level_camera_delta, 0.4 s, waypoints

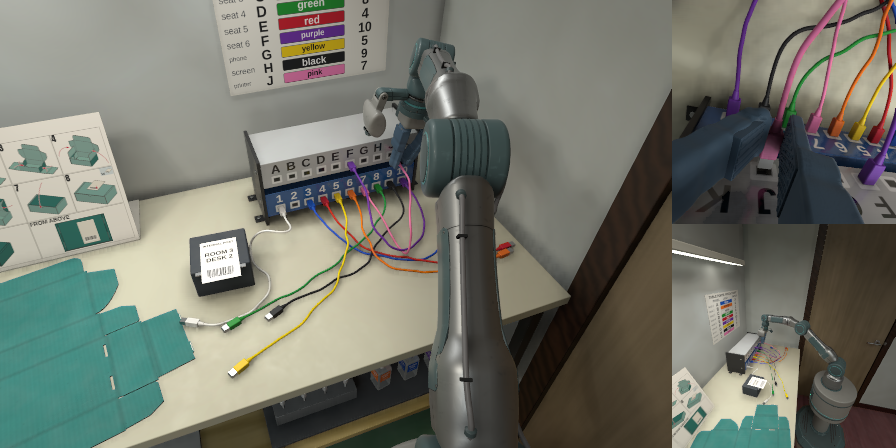R 133 588 878, -21 98 2, -92 -19 -33, 12. Base. Camera 724, -1 67 75, 100 2 0

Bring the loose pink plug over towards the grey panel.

R497499508500500501494 B500500500
